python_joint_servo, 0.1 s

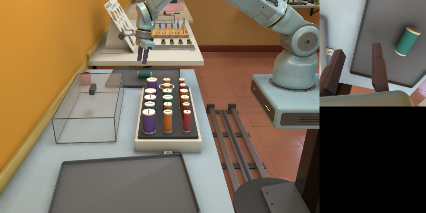R joints -1 52 -37 85 33 61 82, 646 -183 125, 17 9 -98, 46 -89 0, 41. Torso joints 523. Base. Camera 546 1113 514, 1 -90 -43, -100 -1 0
arm.servo_j([-0.023, 0.915, -0.638, 1.490, 0.575, 1.059, 1.437])
arm.gripper.move(0.041)
torso.move(0.523)
base.move(0.000, 0.000, 0.000)

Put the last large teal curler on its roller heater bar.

arm.servo_j([-0.027, 1.059, -0.771, 1.290, 0.413, 1.280, 1.699])
